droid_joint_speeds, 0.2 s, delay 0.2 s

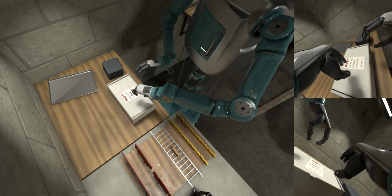R joints 30 19 -87 86 112 69 -67, 462 -21 159, 80 14 -59, 59 6 81, 40, tips 15 19 124, 21 74 125, 4 74 125. L joints 49 42 -71 90 59 -29 13, 506 119 170, 5 -27 -96, -80 56 -20, 30, tips 14 -24 124, 21 -69 125, 4 -69 126. Torso joints 444. Base. Camera 665 520 899, -22 -44 -87, -94 33 6

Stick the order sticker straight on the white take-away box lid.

[0.00, 0.02, 0.00, 0.03, 0.00, 0.00, -0.01, 0.58, 0.000, 0.000, 0.000, 0.000, 0.000, 0.000, 0.000, 0.000, 0.000, 0.01, 0.03, 0.01, 0.04, 0.01, -0.01, 0.00, 0.68, 0.000, 0.000, 0.000, 0.000, 0.000, 0.000, 0.000, 0.000, 0.000, 0.000, 0.000, 0.000, 0.00]
